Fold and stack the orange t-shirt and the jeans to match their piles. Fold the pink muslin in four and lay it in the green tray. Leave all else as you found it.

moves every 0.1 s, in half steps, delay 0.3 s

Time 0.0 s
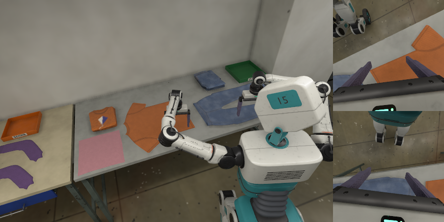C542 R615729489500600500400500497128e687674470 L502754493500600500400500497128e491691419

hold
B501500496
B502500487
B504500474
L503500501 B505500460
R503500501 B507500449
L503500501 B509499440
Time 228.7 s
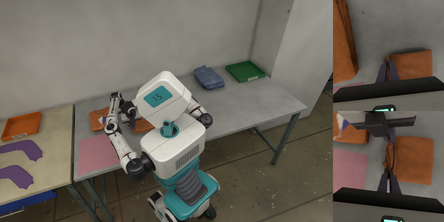C542 R421769509487596525595505531008e496685522 L410779541516598513591480535008e407720458

R503484501501498497500 L503456501
R502480499 L503452501500498500500
R502478499501498497500 L502452499
R506476500 L502452499500498500500
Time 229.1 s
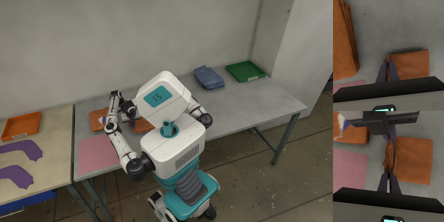C542 R421767509487596525595504531008e497684521 L410773541516598513591480536008e407717458

R508472499499496498500 L504452499498496501500
R510466499499494498500 L508454497498496501500
R512462498499494496500 L507454496498496501500
R513458495501496496500 L506454494498496501500
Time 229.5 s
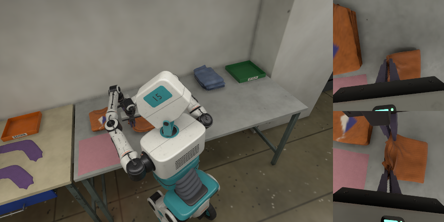C542 R422762509488596525594503533008e498682521 L410763541516598512590481538008e410712459

R516454497501496496500 L509454495500496500500
R514462497499496498500 L509464495
R510474499 L505476496498498501500
R506488498499498498500 L501490497498498501500
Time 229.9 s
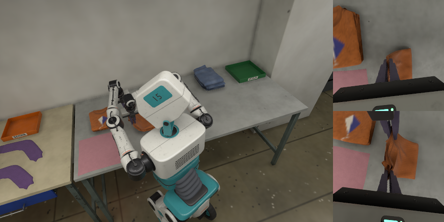C542 R425754508490596524593501536008e500679521 L412754540515598512590481540008e413707460

R502496499
hold
L500500500
hold
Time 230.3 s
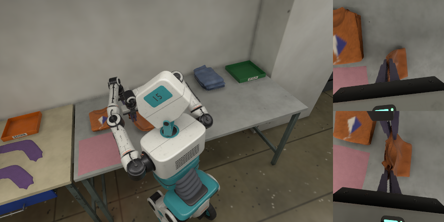C542 R427749508490597524592500538008e502677520 L413749539514598512589482542008e414704460

R501488497 L499488498500498500500
R502468495501500502500 L496466493499494498500
R506446492501500504500 L494444487501490496500
R509430489500500506500 L490428482501486496500
R509430490499494504500 L486428477499482496500
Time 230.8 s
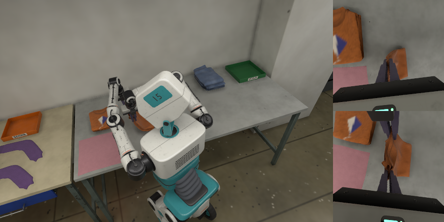C542 R427747507490597524592500538008e503676520 L413748539514598512588482543008e415702460

R509438497501486502500 L488438477499478498500
R511450501502480499500 L486450477497474499500
R511456501503474497500 L483454476497472499500
R511458502504472494500 L486458477497472499500
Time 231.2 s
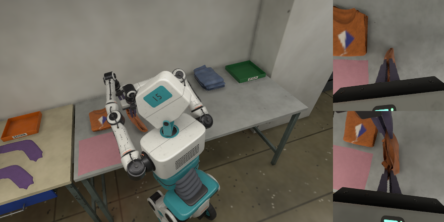C542 R428734506486596524592503540008e507672519 L411734535516598513583479551008e417696459

R511462502504472494500e514488497 L485464475496470499500e487476479
R511468502504472494500e515490499 L485470475496470499500e484478478
R511472502503472497500e513496502 L488470477498472501500e480484479
R507476502503470497500 L486476477498472501500
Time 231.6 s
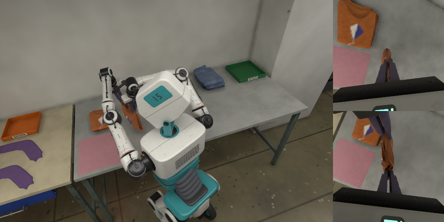C542 R431724506484596523583500556008e510669519 L407724530514598515571480567008e413691455

R505478502504470494500 L488478477497472499500
R505482502504472494500 L490482478497472499500
R503486503504472494500 L490484478500472500500
R502486506505472496500 L491486480500474500500
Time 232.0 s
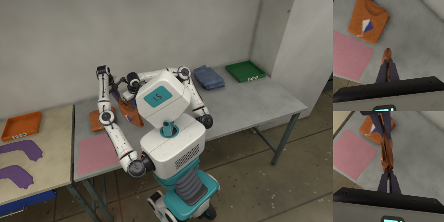C542 R433717506482596522567496574008e513668519 L404717525510598516552481583007e408687449

R501486508505472496500 L491486480502476499500
R501488510505470496500 L491488480502476499500
R499488509504470494500 L491488480500474500500
R499490511504472494500 L491490480499474498500e485490475
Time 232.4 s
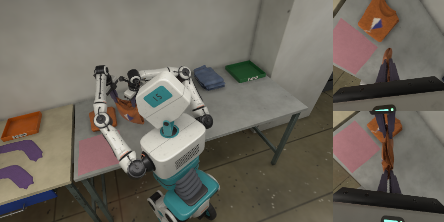C542 R433714507481596522549491587008e514669520 L402714520507598517534481592007e402687444

R499492511505472496500 L493490481502474499500e483484470
R498492511505472496500 L493492481502474499500e484486472
R498492511505472496500 L495492480500476500500e488490477
R496492514505472496500 L495492480499476498500e491490474
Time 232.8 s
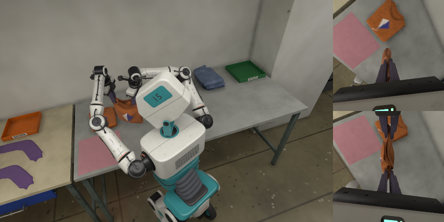C542 R434711510479596520528486595008e514670522 L400711516503598519515480597007e398685438

R498492511504470494500 L497492480502474499500e491486474
R497494510504470494500 L498492482502474499500e493486473
R495494510505472496500 L498494482503474497500
R494494513506472498500 L498494482503474497500
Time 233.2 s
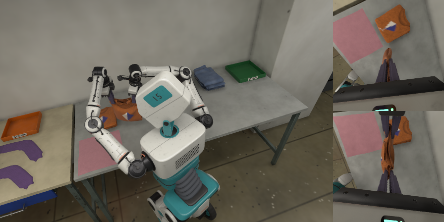C542 R433710512478596519507482598008e514671523 L399709511500598521497479598007e396682432

R493494511508472497500 L500494481503474497500
R493494511508472497500 L500494483504474499500
R491494510505470496500 L500494483506474498500
R489496510505470496500 L500496483505474496500
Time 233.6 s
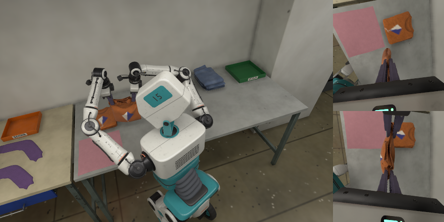C542 R432708515477596518485478596008e514673524 L398708507497597523477477595007e393681427

R487498511506472498500 L500496483505474496500
R487496511506472498500 L502496482503476497500
R487496511505472496500 L502496482503476497500
R489498510505474496500 L503498484504478499500e497492478
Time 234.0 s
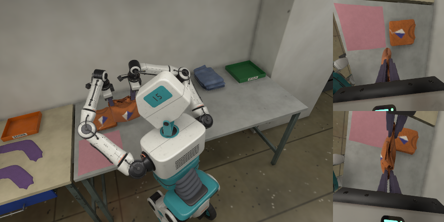C542 R430707517475595517463475590008e512674524 L399707504494596525458474587007e391680422

R492500507506480498500 L502498487504482499500
R496498506504490499500 L502498493501490497500
R499498503502496499500 L501500497499496498500
L500500500
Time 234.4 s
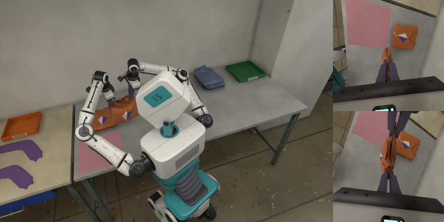C542 R427707519474596515447473581008e510675524 L399707500491596527445473579007e390679419

R500500500
hold
hold
hold
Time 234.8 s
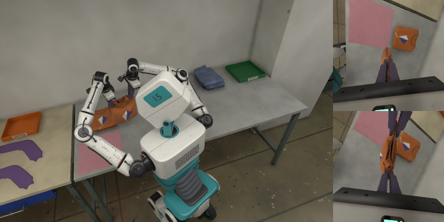C542 R427706520474595515443472577008e510675524 L399706499490596527441473576007e390679418

hold
B500500504
B499500512
B497500522
R499500498 L499500498 B496500530
B496500538
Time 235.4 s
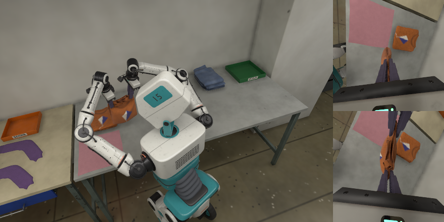C542 R426706519474595515443472577008e509675524 L399706499490596527440473576007e390679418

R499500498 L499500498 B496500546
B495500553
R499498498500498500500 B493499559
L499498498501498502500 B492499565
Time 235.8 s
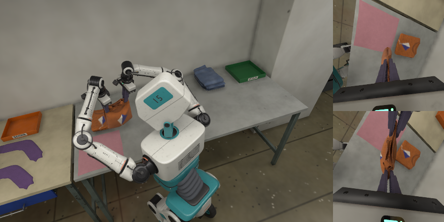C542 R416707508472595512434472570008e498675523 L392707484487596525432473568007e392679402

R500500500 B492500570
B493500574
B492499578
R500500500 B492499580
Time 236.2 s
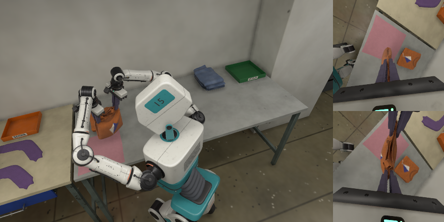C542 R405706490471595507423472557008e486675519 L385706463482596523421472555007e398679385

B491499581
B491499581
B491500581
B492500579
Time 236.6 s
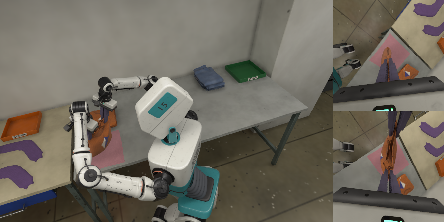C542 R393707458470595499410472534008e461675507 L381706426476596517409472532007e417679352

B492499576
L500500500 B492499573
B493500569
B494500564
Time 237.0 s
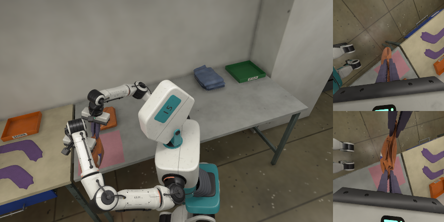C542 R390707431471595493405472514007e448675495 L385706398473596512405472512007e433679336

R500500500 B494499557
B494499550
R501498502498500501500 B495500543
L501500502 B496500536
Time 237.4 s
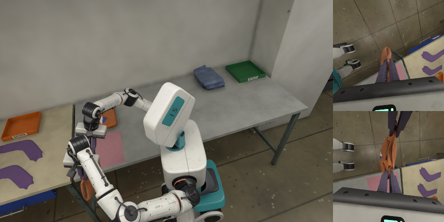C542 R393707406473595487404472495007e436675480 L395706372471596506404472492007e456679321

R499500503 B497500527
L499500503 B498500519
B499500510
L498500501 B503500503
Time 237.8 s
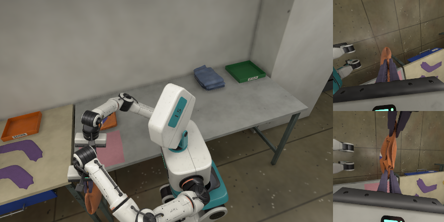C542 R398706390475595483406472482007e430675468 L404706357471596503406472480007e474679313

B511500502
R498502501 B521500505
L497502499502500499500 B532500509
B542501511
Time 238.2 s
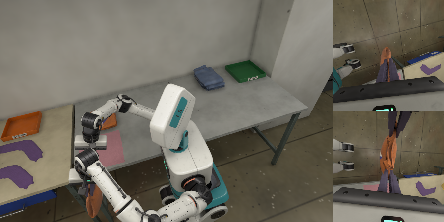C542 R397706388475595482406472481007e427675466 L404706355471596502407472478007e474679312

B550501513
B556501515
B561501516
R500500500502500499500 B565501517
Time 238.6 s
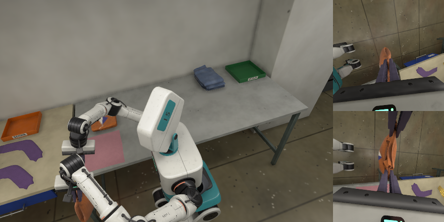C542 R384706381476595481407472478007e415675461 L392706348471596502407472475007e465679308

B566501517
B565501517
B562501516
B558501515
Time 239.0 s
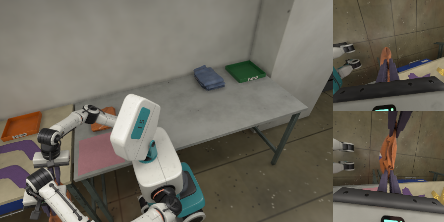C542 R360706366477595481408472473007e388675448 L369706334471596500409472471007e445679298

R500500500 B551500513
B543500511
B534500509
B524501507
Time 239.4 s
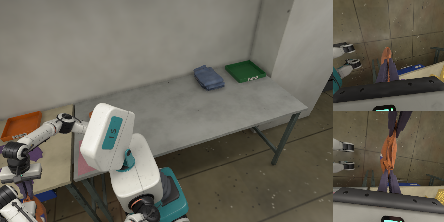C542 R334707349478595480409473469007e355675430 L346707317471596499410472466007e421679284

B513500504
B504500500
B500500494
B500500488
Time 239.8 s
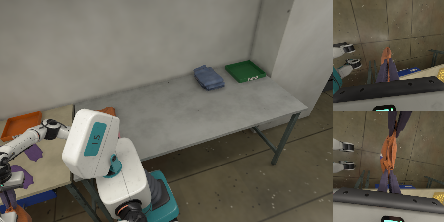C542 R325707342479596480410473467007e344675423 L337707310471596498411473464007e413679279

B502500481
B503500474
R499500503 L498500501 B503500467
B503500461
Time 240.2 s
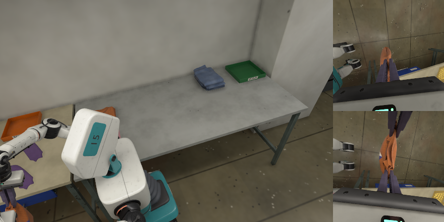C542 R324706346478595480409472470007e345675427 L334706314471596499410472467007e409679280

B503500456
B504500450
L501500502 B504500445
L499500503 B504500439
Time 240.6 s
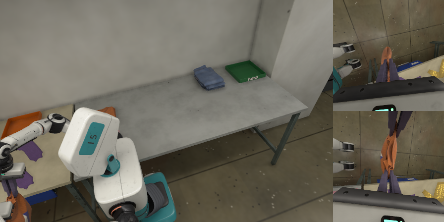C542 R318706360475595483406472480007e349675437 L325706326471596502407472478007e395679283

R501500502 L499500503500502500500 B504499435
B505499431
R499500503500502500500 B506500427
B506500424
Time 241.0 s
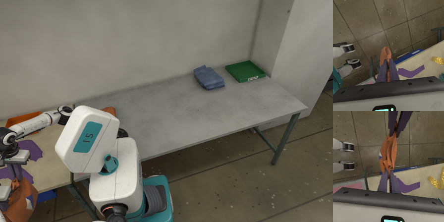C542 R314707378473595487404472495007e355675448 L315706345472596507404472493007e381679290

B505500421
B505499419
B506499418
B506500417
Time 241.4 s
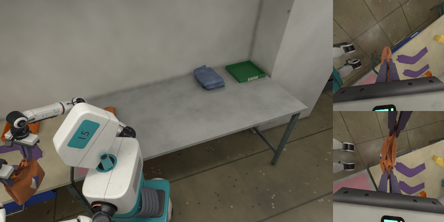C542 R312707407471595493406472518007e367676465 L306707373474596513405473515007e358679305

B506500416
L502498499 B506499416
B506499417
B505500419
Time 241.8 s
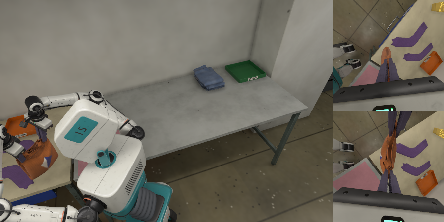C542 R319707441470595502414472544007e392676483 L304707411479596520413473541007e333679334

B505500420
B506500422
B506499425
R500500500 B505499429
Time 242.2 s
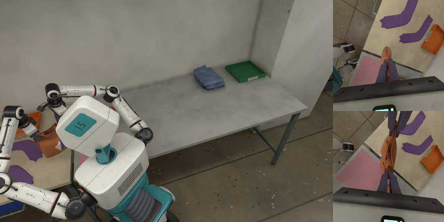C542 R334707469471595509428472563007e414676491 L312706443485596524426473561007e320679361

B504500433
B504500437
B504500441
R500500500 B504500446
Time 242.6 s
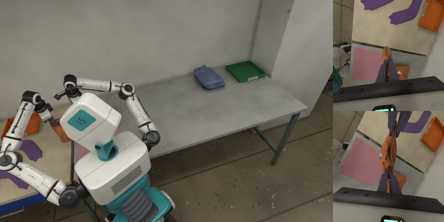C542 R352707490474595515443472578007e435675494 L325706469490596527441473576007e315679388

L499500498 B504500452
B503500458
B502500464
R499500498 B502500471
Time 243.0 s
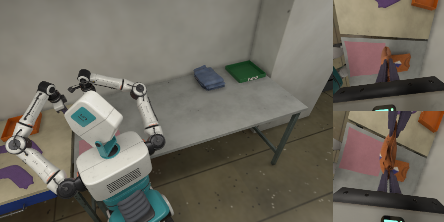C542 R367707501477595519456472585007e448675493 L337706485494596528453472584007e314679404

B502500477
B501500484
R498500501 L497500499 B501500490
R497498499
